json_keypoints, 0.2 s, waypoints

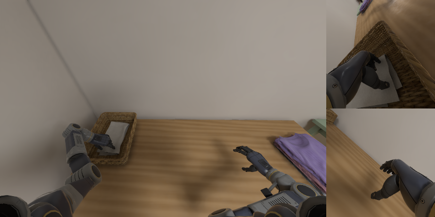R 378 -431 923, 45 13 -88, 85 23 47, 83, tips 15 -3 124, 21 96 125, 4 96 125, -13 96 122, -27 95 107. L 483 378 848, 9 -2 -100, -5 100 -2, 47, tips 15 -4 125, 15 -89 126, 6 -44 74, -10 -40 65, -21 -39 59. Base. Head 0 42. Camera 117 0 1543, 74 0 -67, 0 -100 0
{"right": {"points": [324.0, -446.3, 1028.9, 334.3, -443.3, 898.7, 422.3, -419.0, 947.3], "thumb": [15.0, -2.5, 124.4], "index": [21.2, 96.0, 125.5], "middle": [3.6, 95.8, 125.4], "ring": [-12.8, 96.3, 121.5], "little": [-27.1, 95.3, 106.9]}, "left": {"points": [471.8, 379.6, 967.9, 480.9, 411.5, 847.7, 484.2, 344.1, 849.1], "thumb": [15.0, -4.0, 125.3], "index": [15.2, -89.1, 126.3], "middle": [5.9, -43.7, 73.6], "ring": [-10.1, -39.8, 65.3], "little": [-21.1, -39.0, 59.0]}, "base": [0.0, 0.0, 0.000], "head": [0.001, 0.732]}

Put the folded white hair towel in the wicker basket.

{"right": {"points": [324.7, -445.6, 1030.1, 334.3, -443.2, 899.9, 422.3, -419.0, 947.5], "middle": [3.6, 96.0, 125.4], "ring": [-12.8, 96.5, 121.5], "little": [-27.4, 97.0, 106.6]}, "left": {"points": [470.9, 379.2, 959.8, 480.5, 411.2, 839.8, 484.6, 344.4, 841.0], "thumb": [15.0, -4.5, 124.1], "index": [15.2, -89.1, 125.3], "middle": [5.9, -43.7, 74.6], "ring": [-10.1, -40.7, 65.6], "little": [-21.0, -39.0, 60.2]}, "base": [-0.7, 0.0, 0.000], "head": [0.001, 0.735]}
